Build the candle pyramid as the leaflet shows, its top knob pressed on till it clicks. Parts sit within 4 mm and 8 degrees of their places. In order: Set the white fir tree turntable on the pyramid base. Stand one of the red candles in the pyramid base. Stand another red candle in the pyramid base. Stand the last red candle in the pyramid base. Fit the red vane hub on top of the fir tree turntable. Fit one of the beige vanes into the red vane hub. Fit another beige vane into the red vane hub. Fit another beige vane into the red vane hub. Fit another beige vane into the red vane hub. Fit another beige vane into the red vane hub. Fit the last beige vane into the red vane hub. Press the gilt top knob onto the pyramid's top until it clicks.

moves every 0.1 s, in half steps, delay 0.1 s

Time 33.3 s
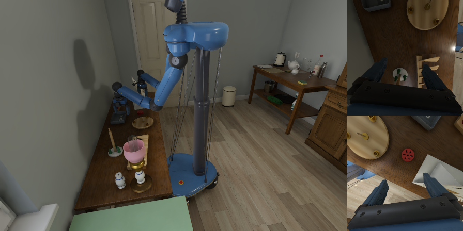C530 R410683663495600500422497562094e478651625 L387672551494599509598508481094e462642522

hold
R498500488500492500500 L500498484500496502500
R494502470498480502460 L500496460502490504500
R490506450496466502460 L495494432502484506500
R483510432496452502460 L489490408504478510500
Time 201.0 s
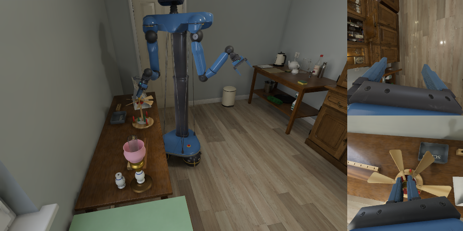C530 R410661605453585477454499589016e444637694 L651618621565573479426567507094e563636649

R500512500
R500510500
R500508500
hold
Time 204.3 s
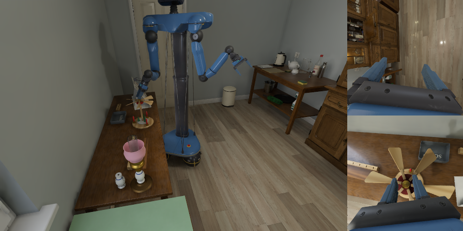C530 R410664605453585476454499589040e444637695 L651618621565573479426567507094e563636649

R514464507491500504500
R522448510489500505500
R527436510487500506500
R527432512485500505500
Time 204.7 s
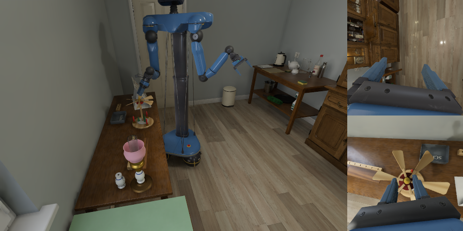C530 R414655607450582471454504589040e444637697 L651618621565573479426567507094e563636649

R527432512483500506500
R527432510485500505500
R525438511486500504500
R519452507489500505500
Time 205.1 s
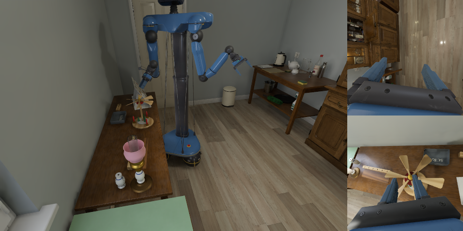C530 R420640609448576461453513588040e443637700 L651618621565573479426567507094e563636649

R513468505493500503500
R508484503
R501494502
hold
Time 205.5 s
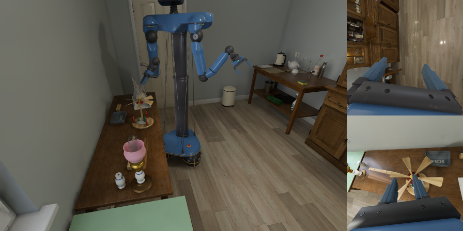C530 R423634610446573458453516587040e442637699 L651618621565573479426567507094e563636649

R499500498
hold
hold
hold
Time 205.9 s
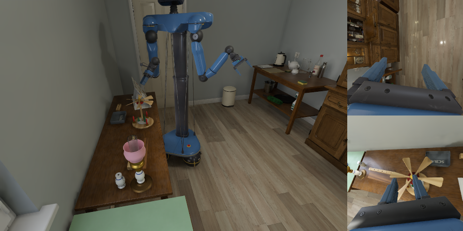C530 R423634610446573458453516587040e442637699 L651618621565573479426567507094e563636649

hold
hold
hold
hold
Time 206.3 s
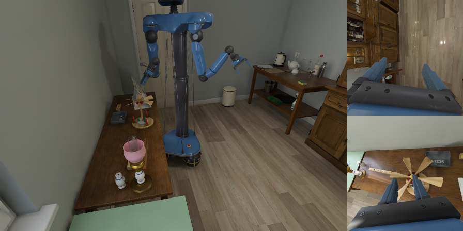C530 R423634610446573458453516587040e442637699 L651618621565573479426567507094e563636649

hold
hold
hold
hold
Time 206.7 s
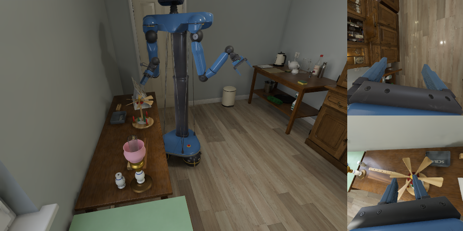C530 R423634610446573458453516587040e442637699 L651618621565573479426567507094e563636649

done
